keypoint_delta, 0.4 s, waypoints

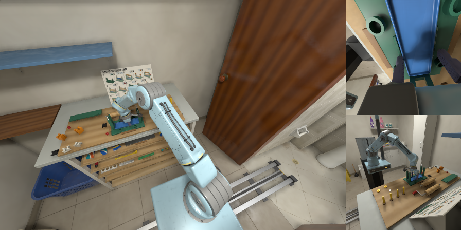R -314 646 537, -1 100 4, -35 -4 94, 65. Base. Camera 1542, 0 72 70, 100 0 0

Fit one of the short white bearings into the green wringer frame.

R501450497500501501500501501 B500500500
